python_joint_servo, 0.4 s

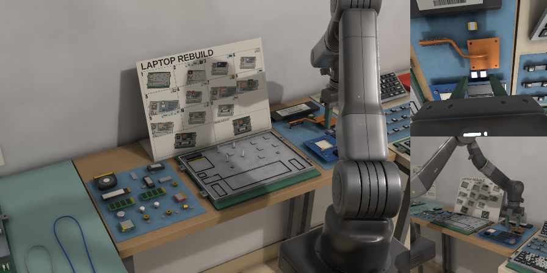R joints 29 52 74 0 55 -30, 528 -335 43, 0 0 -100, 1 -100 0, 50. Torso joints 433. Base. Camera -507 653 835, 76 -38 -52, -45 -89 -1
arm.servo_j([0.509, 0.902, 1.288, 0.002, 0.952, -0.518])
arm.gripper.move(0.050)
torso.move(0.433)
base.move(0.000, 0.000, 0.000)

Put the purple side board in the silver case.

arm.servo_j([0.507, 0.924, 1.299, -0.006, 0.915, -0.511])
